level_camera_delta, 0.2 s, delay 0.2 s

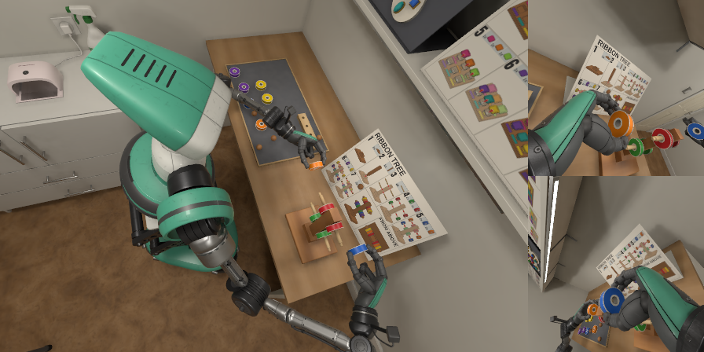R 354 679 103, -33 4 94, 93 18 32, 47, tips 16 15 125, 24 76 126, 6 77 126, -10 42 56, -22 42 51. L 279 762 422, 27 22 -94, -94 -15 -31, 47, tips 15 -15 124, 24 -77 125, 7 -77 126, -10 -43 56, -22 -42 51. Base. Camera 1783, 12 90 43, 99 -13 0

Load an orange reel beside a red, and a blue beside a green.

R500602500505501503485t500513498i500494499m500494499r500499501l500500500 L500493448480497497485t502486498i499507499m500507499r500500500l501501501 B500500500
